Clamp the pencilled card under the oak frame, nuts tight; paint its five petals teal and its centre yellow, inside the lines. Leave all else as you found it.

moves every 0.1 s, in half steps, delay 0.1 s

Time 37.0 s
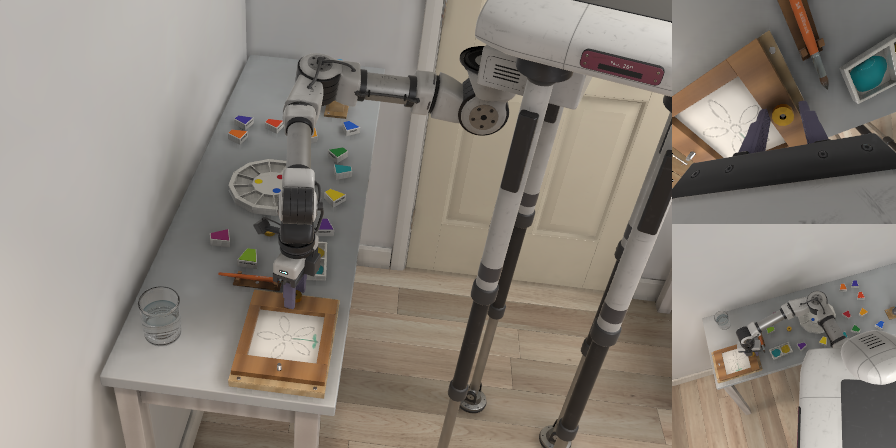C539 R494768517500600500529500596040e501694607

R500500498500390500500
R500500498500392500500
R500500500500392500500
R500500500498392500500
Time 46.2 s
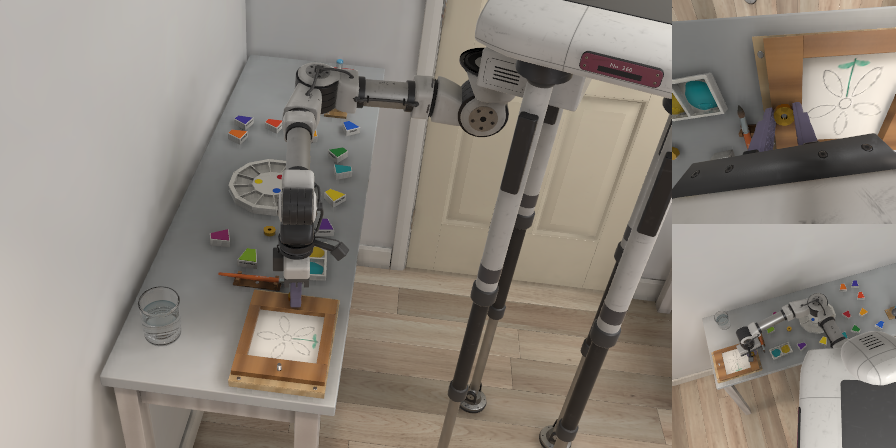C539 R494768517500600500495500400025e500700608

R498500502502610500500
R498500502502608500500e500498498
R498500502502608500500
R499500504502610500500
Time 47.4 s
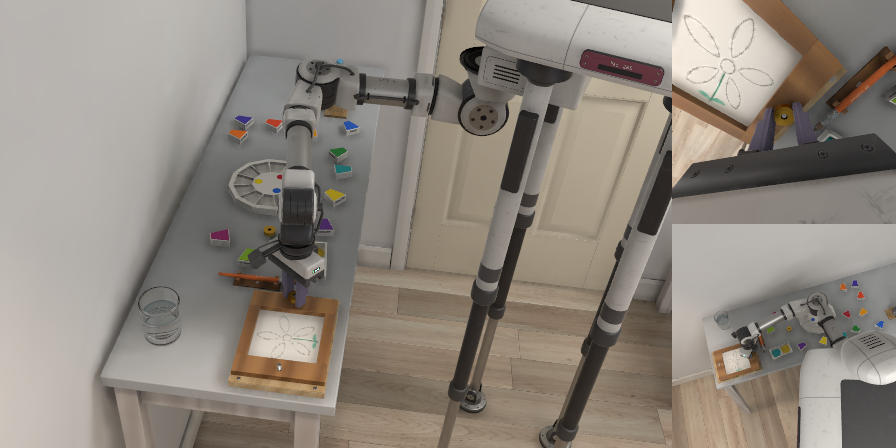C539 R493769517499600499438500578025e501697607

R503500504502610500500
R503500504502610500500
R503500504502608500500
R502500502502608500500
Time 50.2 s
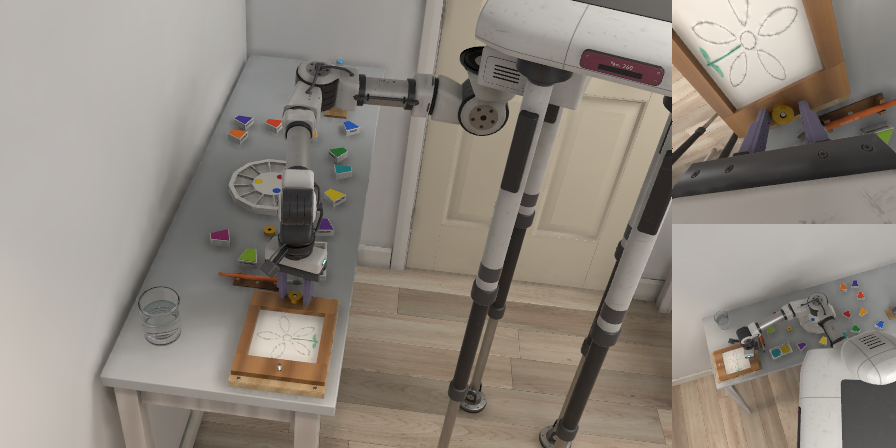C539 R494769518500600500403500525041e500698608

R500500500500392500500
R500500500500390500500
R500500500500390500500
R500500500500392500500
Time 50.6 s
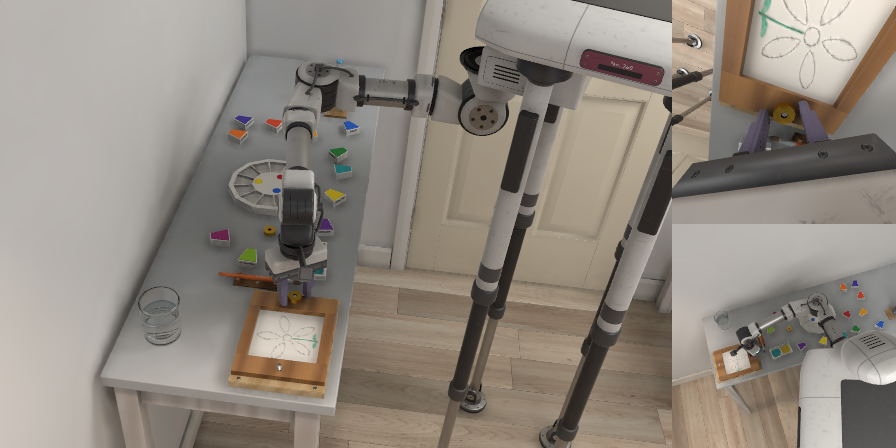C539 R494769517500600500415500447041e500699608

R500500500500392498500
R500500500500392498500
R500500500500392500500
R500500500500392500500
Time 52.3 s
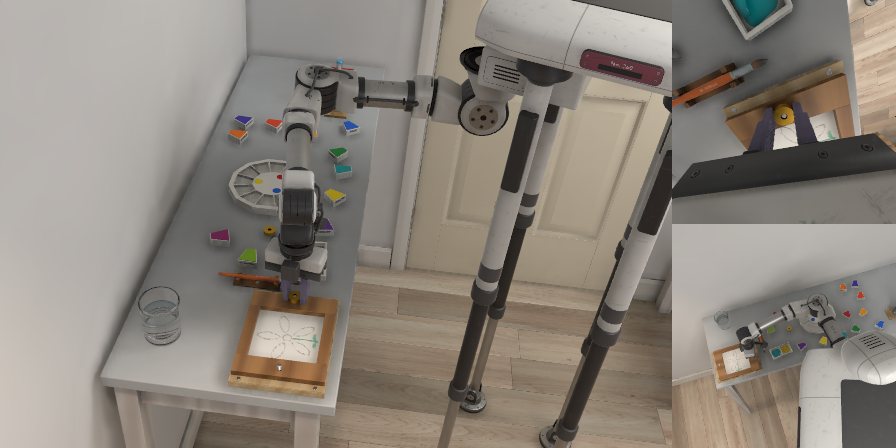C539 R494769517500600500595500468025e500700608

R500500500500608500500
R500500500500610500500e500504498
R498500500500610500500
R498500500500608500500
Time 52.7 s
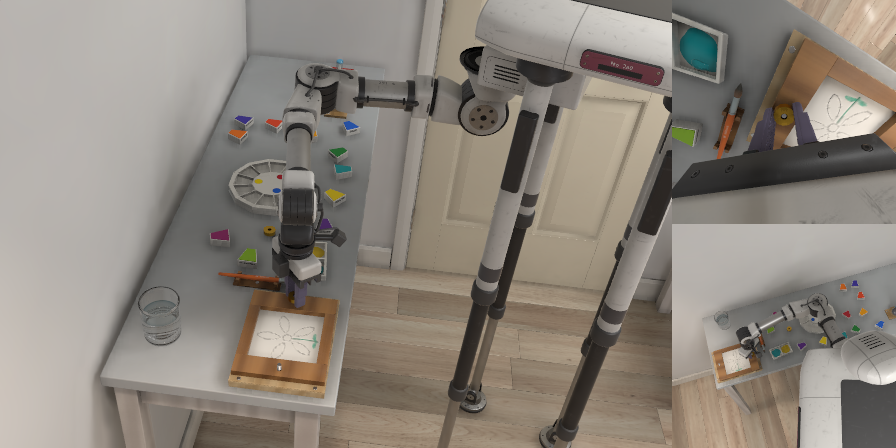C539 R494769517500600500544500410025e500700608

R498500502500608500500
R498500502500610500500
R498500502502610500500
R498500502502610500500
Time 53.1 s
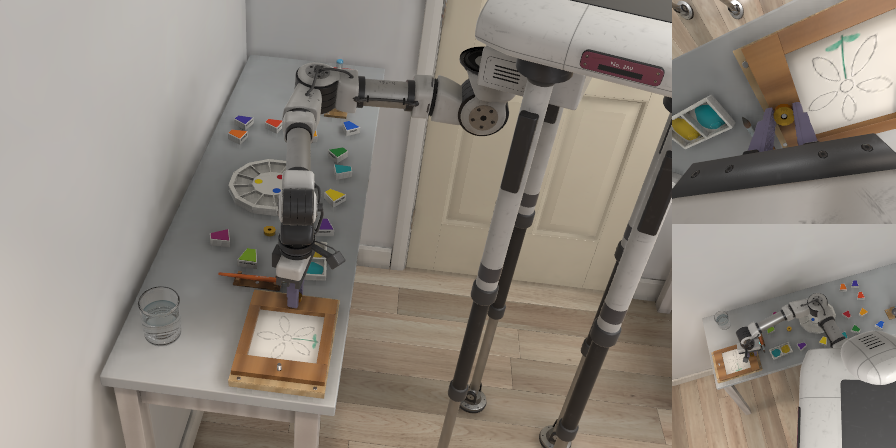C539 R494769517500600500466500406025e500700608

R498500502502610500500
R498500502502610500500
R499500504502610500500
R499500504502608500500e500502498
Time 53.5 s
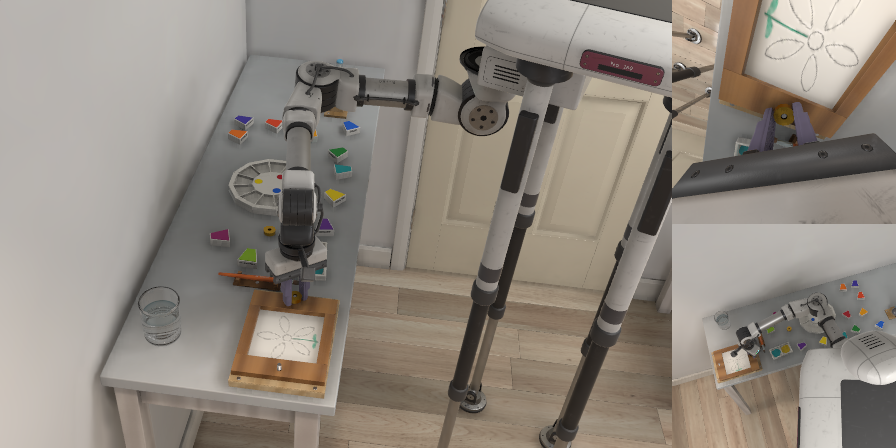C539 R494769517500600499408500460025e500698607

R501500504502608500500
R501500504502610500500
R501500504502610500500
R501500504502610500500
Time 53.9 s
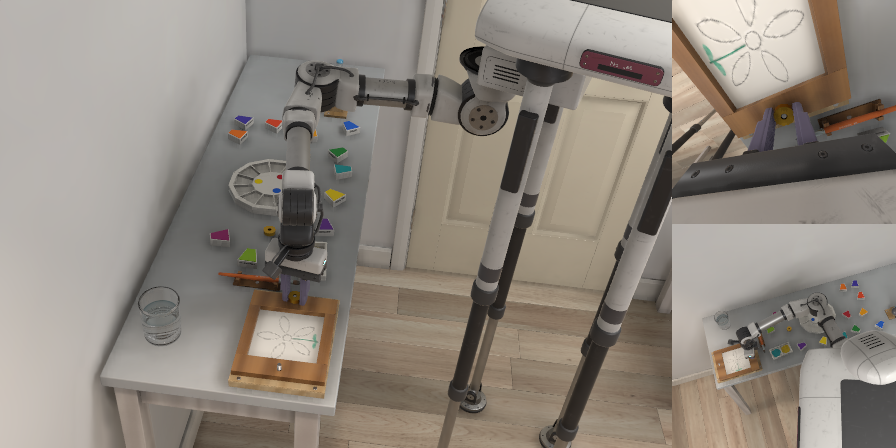C539 R494769517500600499408500539025e500698607

R501500504502610500500
R501500504502610500500
R501500504502608500500
R503500504502608498500
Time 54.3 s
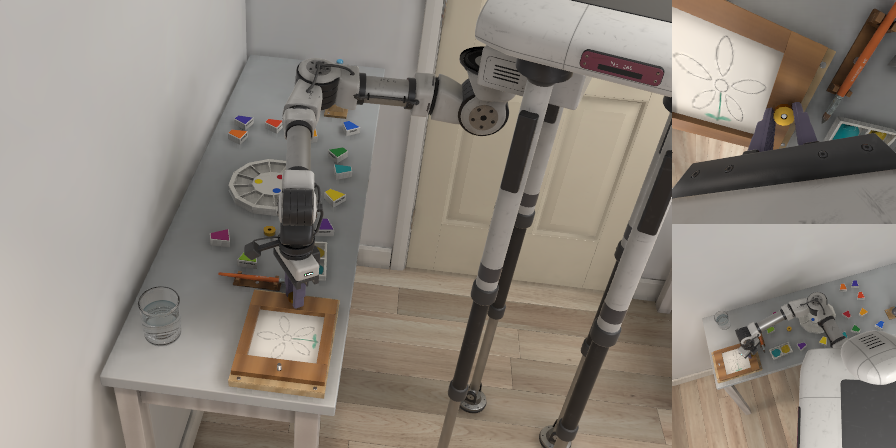C539 R493769517499600500464500593025e501697607

R503500504500610500500
R500500500500460500500
hold
R498500500500440500500
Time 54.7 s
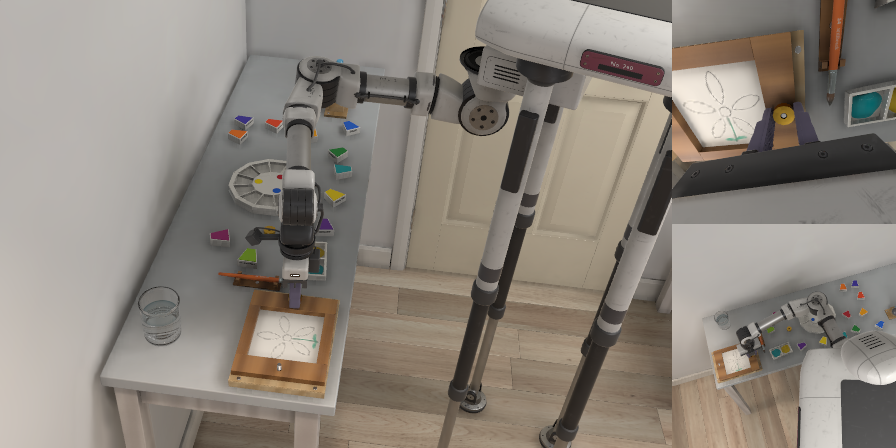C539 R494769517500600500488500599026e501696607

hold
hold
R498500500500514500500
R498500500500524500500
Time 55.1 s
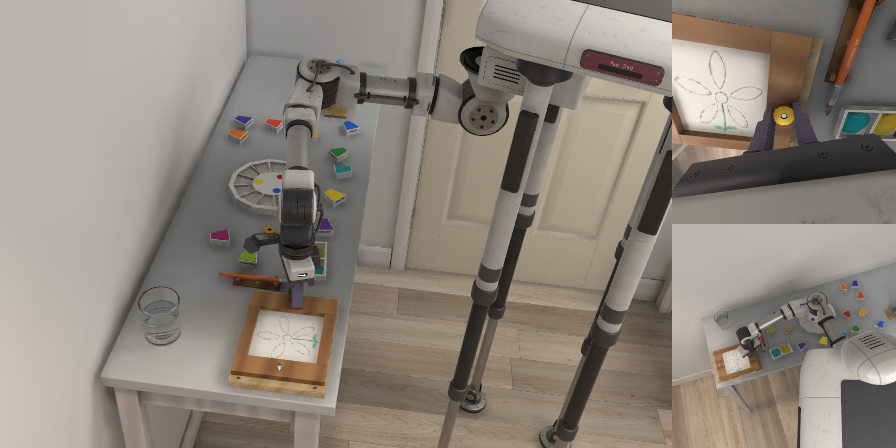C539 R494769517500600500476500597025e501696607

R500500500500520500500
R500500500500512500500
hold
hold
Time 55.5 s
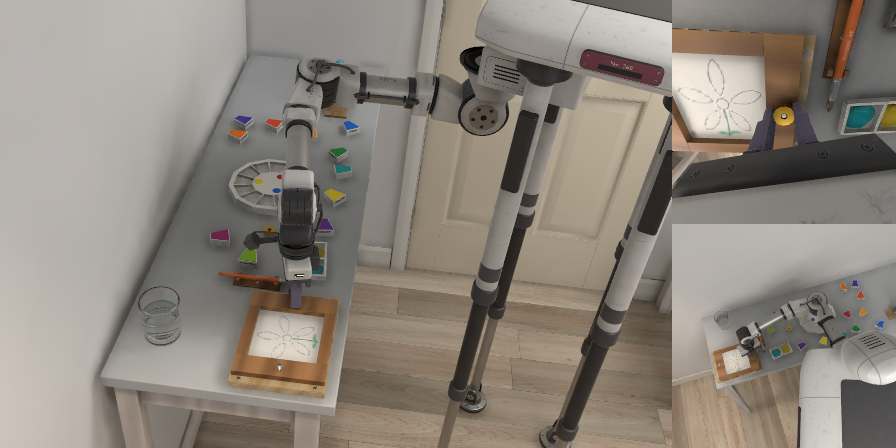C539 R493769517500600500485500599025e501696607

R500500500500504500515
hold
hold
hold
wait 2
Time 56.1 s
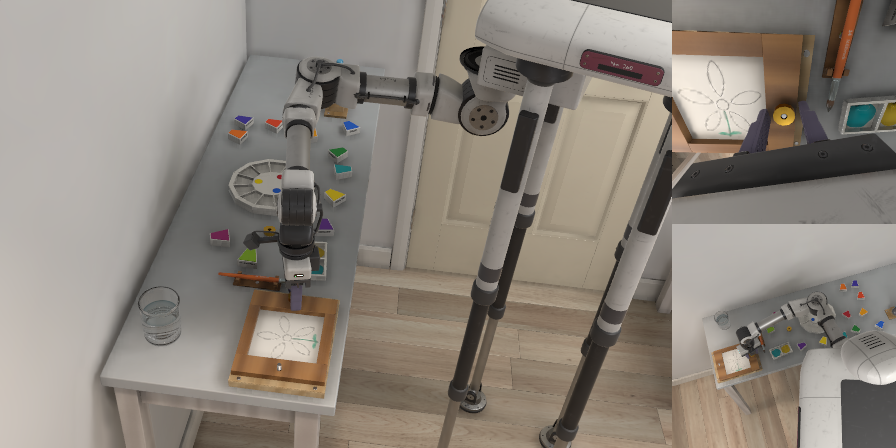C539 R493769517500600500487500599040e501696607

hold
hold
R500488500
R499474504500500502503
R493460523499498506500
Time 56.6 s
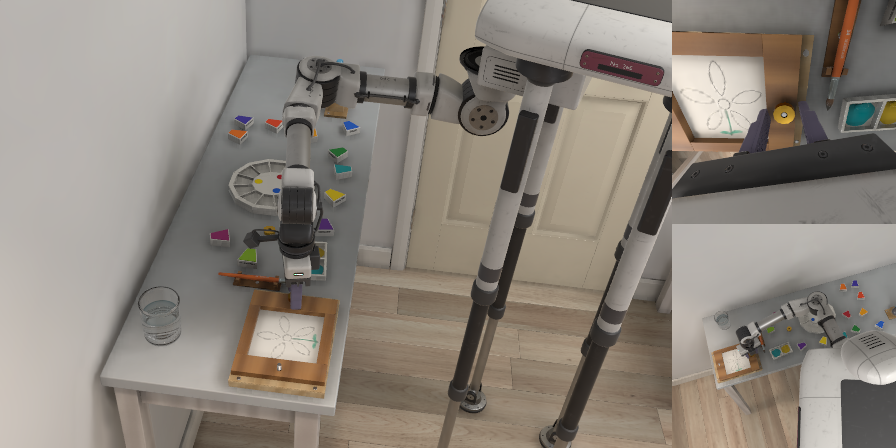C539 R493767517500600499487500599040e501695607

R488454544499498510507
R480464573498496516500
R473482599497494521505
R470494609495494523500
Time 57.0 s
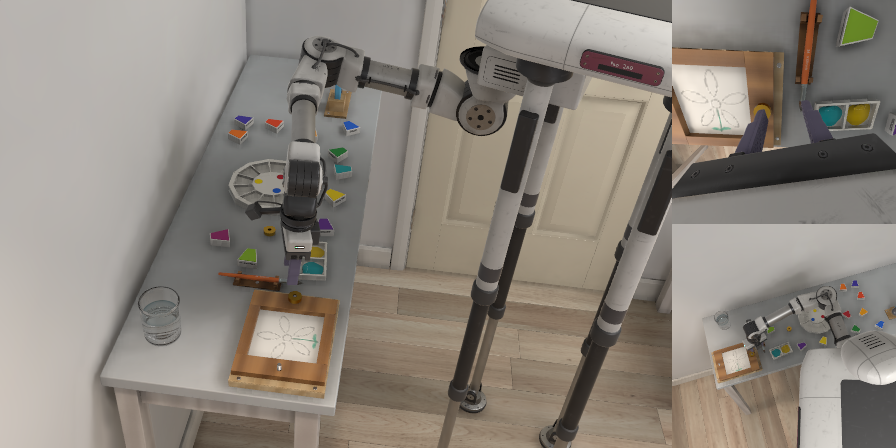C539 R490759529490599498485500599050e502689617

R470500609495496523500
R470504609497496523500
R470508607497494523500
R470512607495494525500
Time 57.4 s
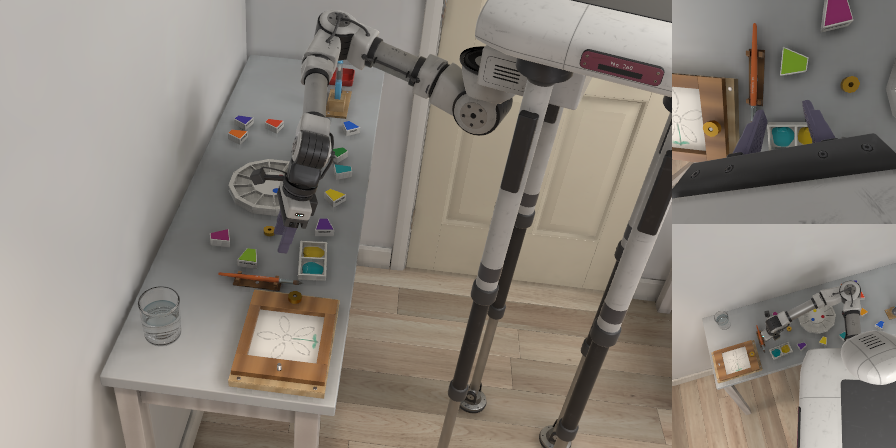C539 R483759553473596494481500598050e510684641

R472516605495494523500
R476520592497496521500
R480524573496496517500
R488524544497498510500
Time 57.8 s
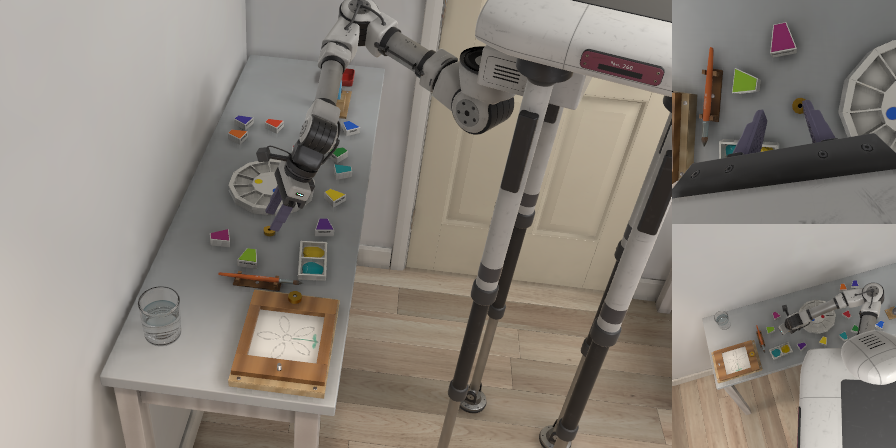C539 R477763574457590490477500597050e523685662

R494522519
R498516502
hold
hold
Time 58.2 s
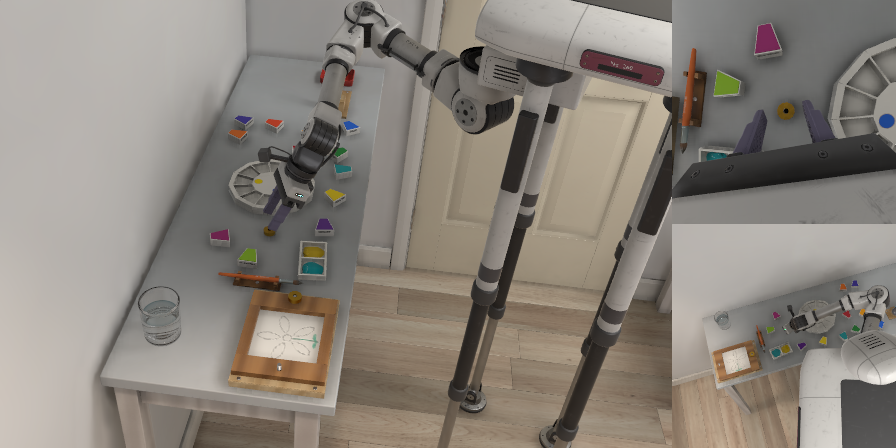C539 R476767578455589489477500597050e527688668

R500500502
hold
hold
R496506499500500500497
R494516499500500500492
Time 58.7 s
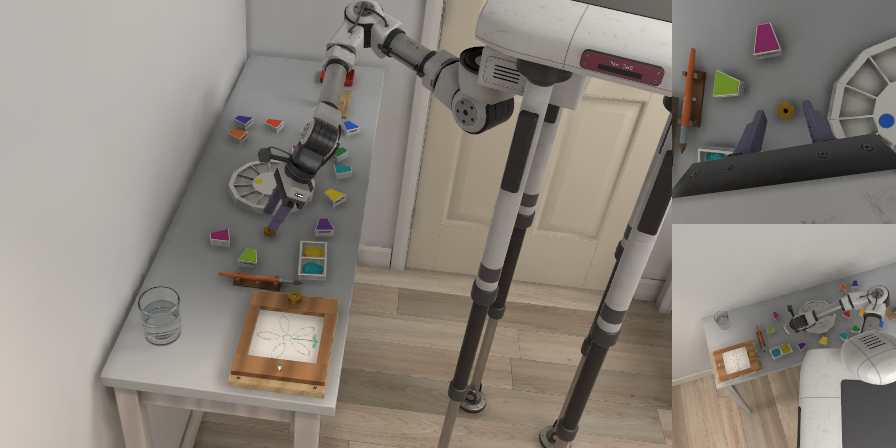C539 R476767578455589489477500597050e527688668

R494528499
R494534499
R496530499
R500522498
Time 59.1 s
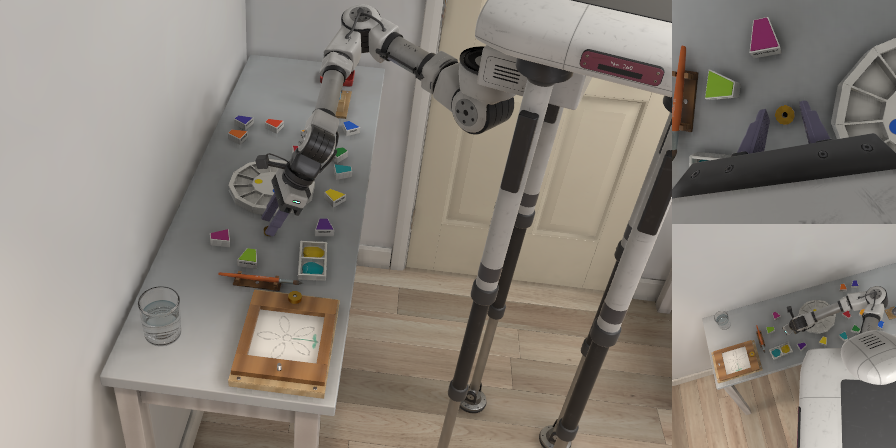C539 R475772578455589489477500597042e526692667

R500510500
hold
R500500500
R500500500500500500460
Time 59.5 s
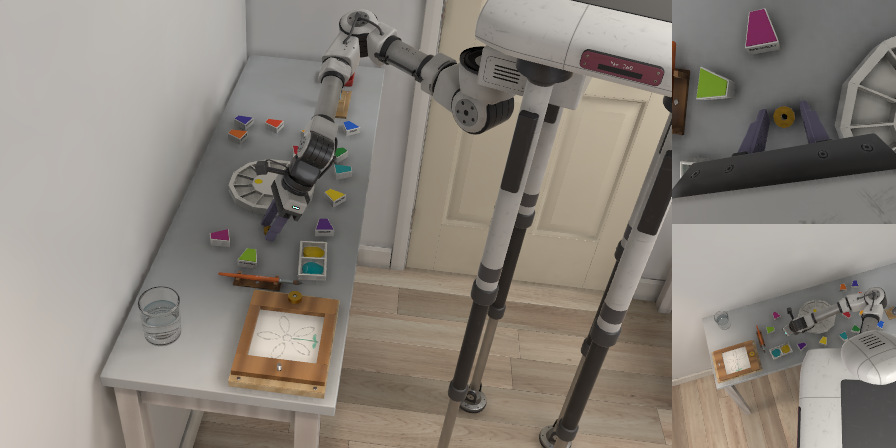C539 R475775578455589489477500597042e525694667

R500500500500500500460
R500500500500500500460
hold
R500500500500500500463
hold
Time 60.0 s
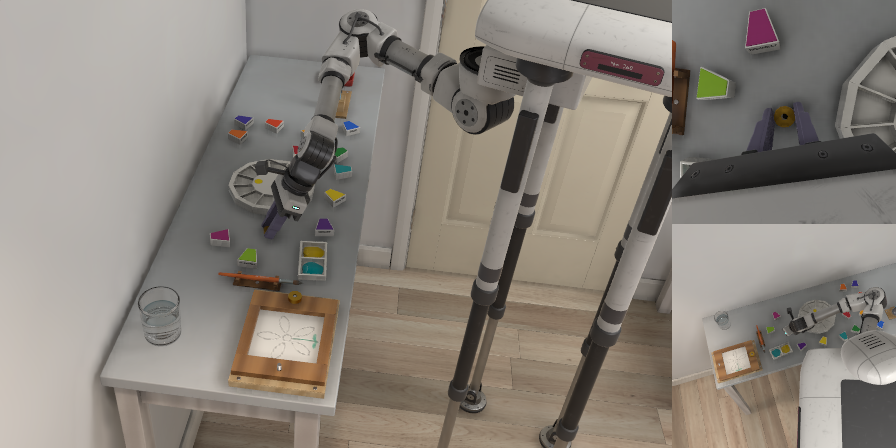C539 R475775578455589489477500597027e525694667

hold
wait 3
R500488500
R499474496
R504454483500496500500
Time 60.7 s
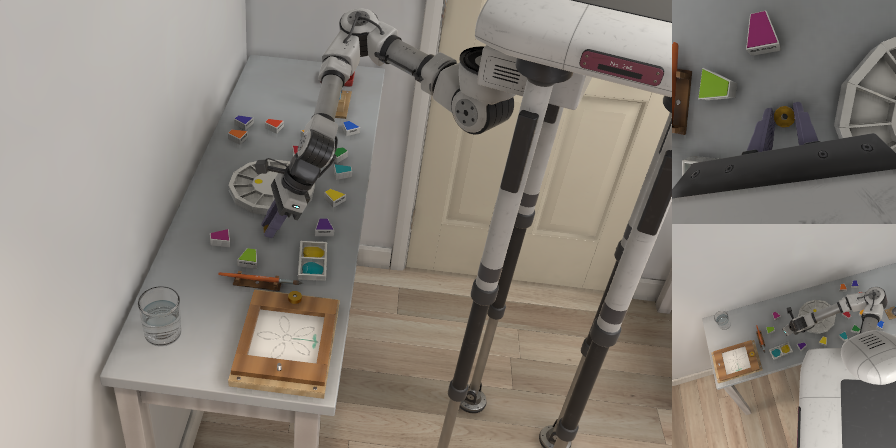C539 R474774578455589489477500597026e525693667

R507444463500492500500
R513450432500486500500
R517466403500480500500
R519476390500478500500e447490422
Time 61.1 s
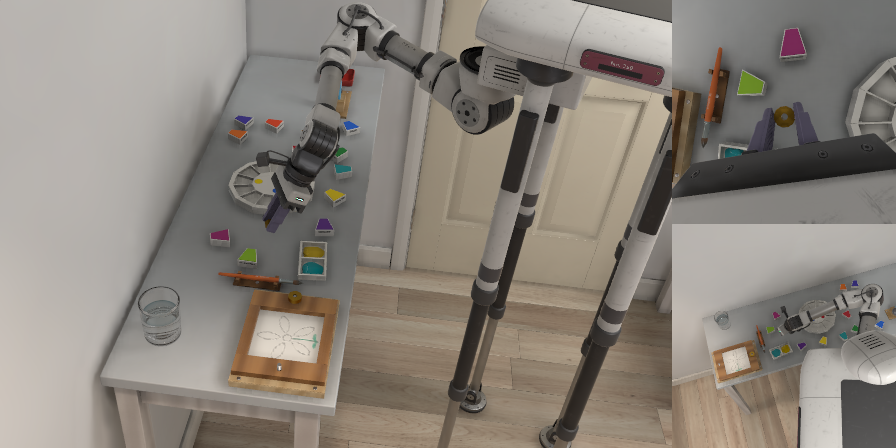C539 R477763567456589486469500595026e523688663

R521480388500478500500e449492418
R521482388500478500500e452498416
R521484388500478500500e458500413
R521488388500476500500e464500410
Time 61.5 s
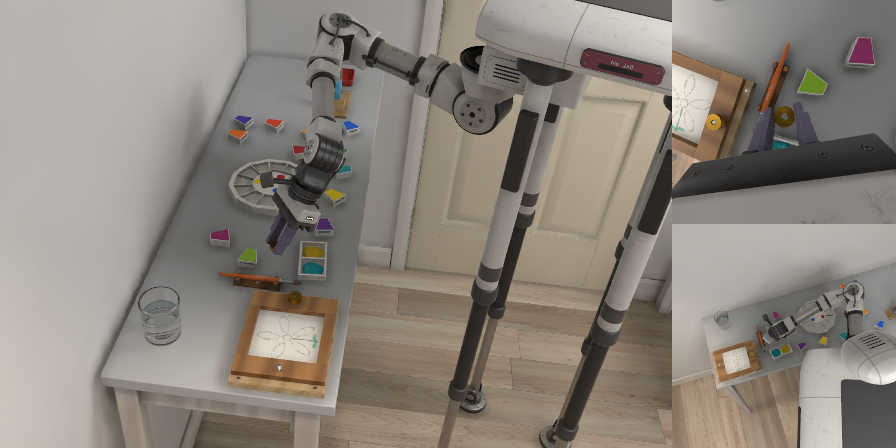C539 R481759542459589479454500589026e511687645

R521488386498476500500
R519490386498478500500
R521492386500478500500
R521496386500478500500
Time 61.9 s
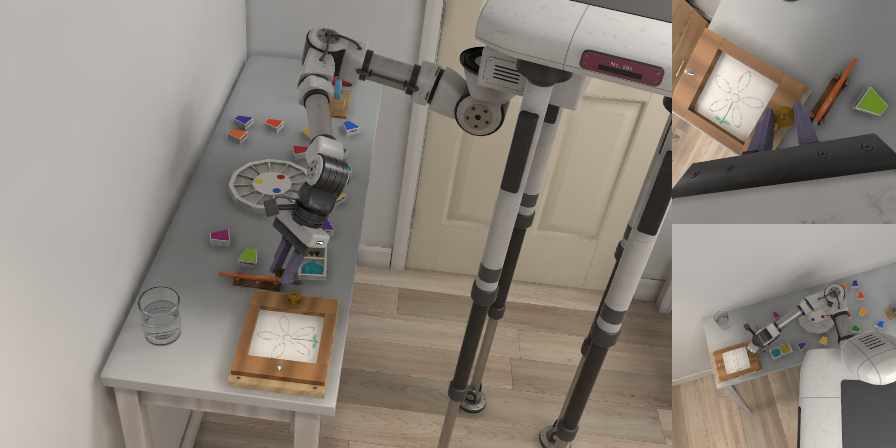C539 R486757518463589472440500580026e504687626

R521498388498478502500
R521500388498476502500
R519502388500478500500
R515506399500482500500
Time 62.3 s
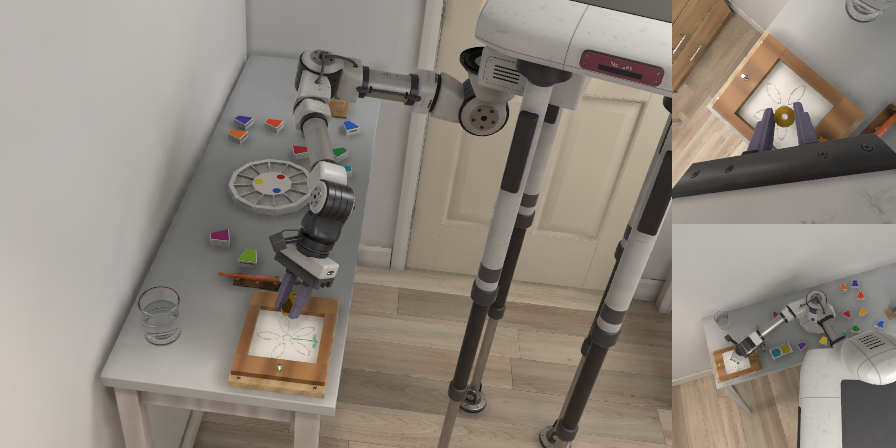C539 R491757493468589467427500568026e501690605

R509512418498484500500
R501516447498490500500
R495516475
R495510491
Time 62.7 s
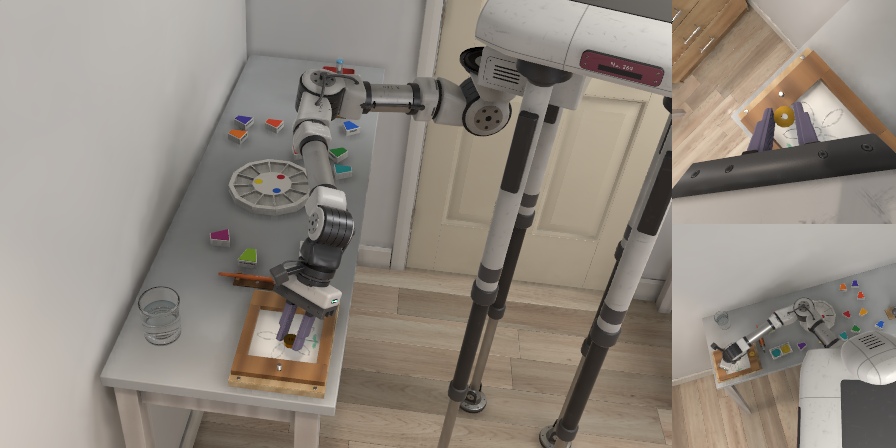C539 R492759478472589464421500561026e502694590

R496504499
R498500500
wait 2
R495500495
R490504487
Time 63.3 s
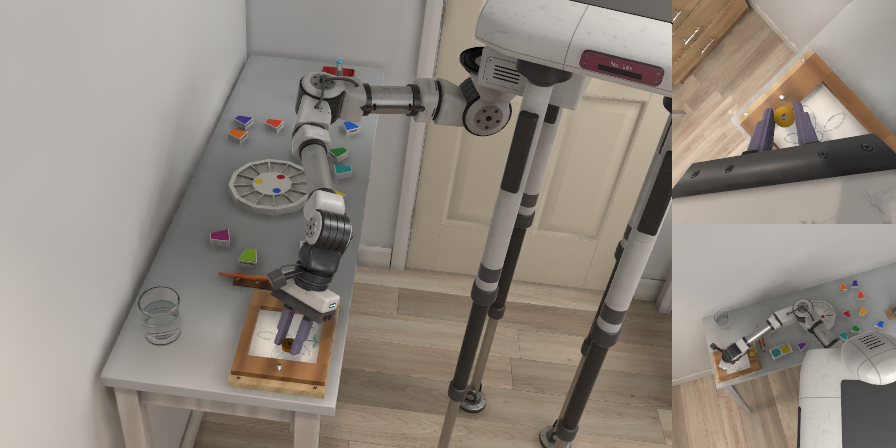C539 R491760477472589464421500561026e502695589

R485508478
R482512472
R485512480
R492512489
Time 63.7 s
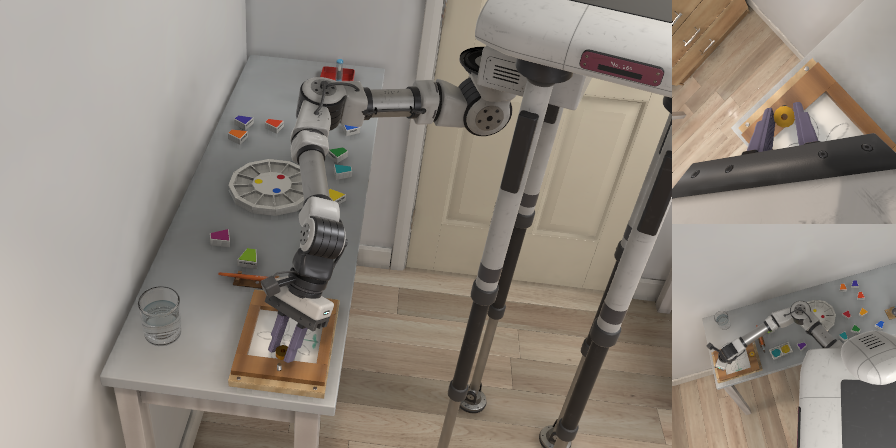C539 R488762473472589464421500561026e503697585

R495508497
R500504498
hold
hold
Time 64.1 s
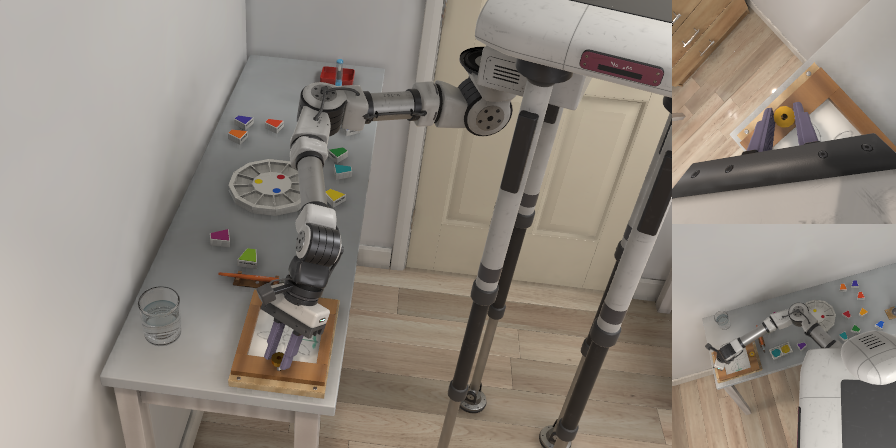C539 R487764472472589464421500561026e503698583

hold
R500500500
R500504500
R500508500
R500508500
R500508500
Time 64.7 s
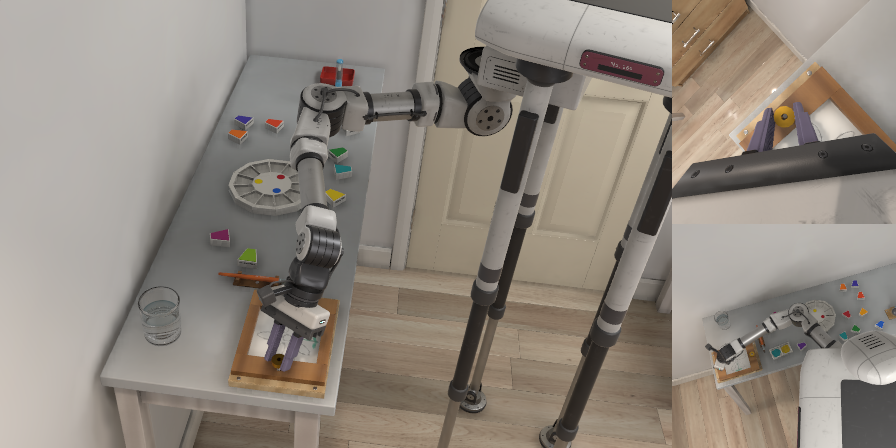C539 R487765472472589464421500561026e503699583

R500508500
R500508500
R500506500
R500506500
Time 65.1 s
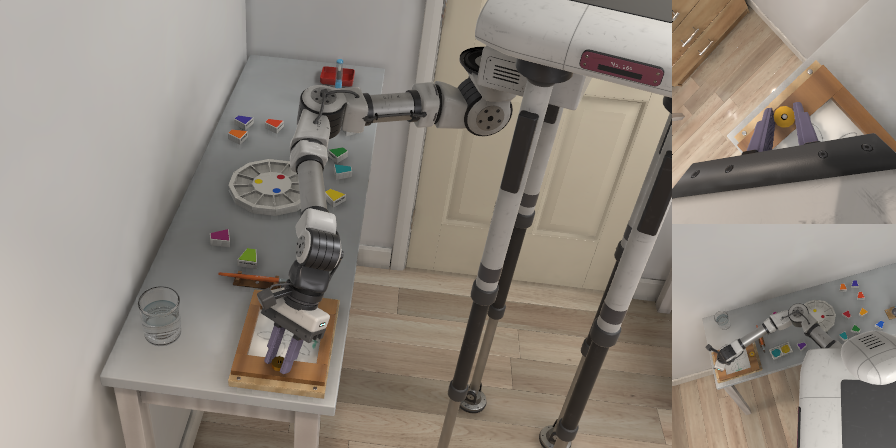C539 R487767472472589464421500561026e503700583

hold
R500506500
hold
hold
R500500500
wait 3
R500502500500500500515
R500504500
hold
hold
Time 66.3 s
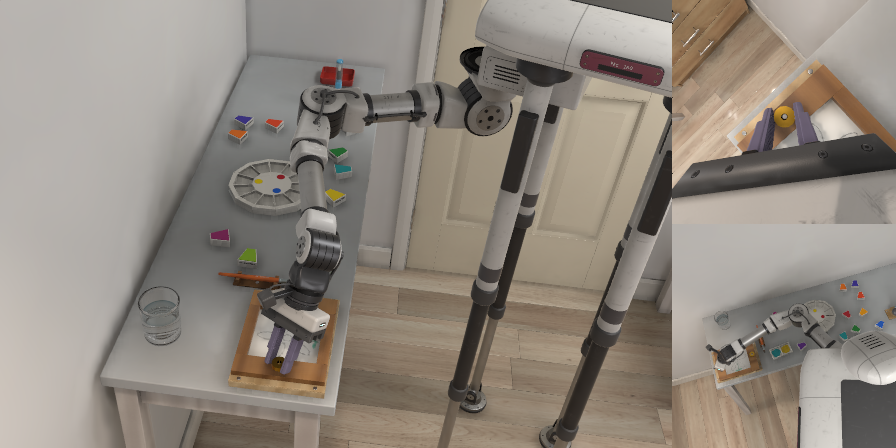C539 R487767472472589463421500562030e503700583

R500502500
hold
R500500500502500500500
R500502500507500495500
R500502502513500490500
